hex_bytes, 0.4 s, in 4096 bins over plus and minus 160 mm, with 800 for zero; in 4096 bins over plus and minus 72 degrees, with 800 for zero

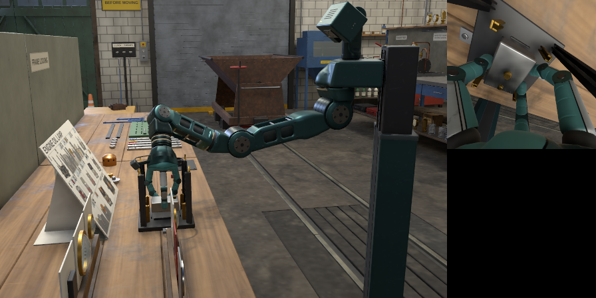R -186 453 1279, -1 100 2, -16 -2 99, 50, tips 0 -58 152, 18 10 153, -18 11 154. Base. Camera 517, 0 23 97, 100 1 0

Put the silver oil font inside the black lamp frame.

7FC8058F9800800800C3480069C8668AB862869751864860800800800
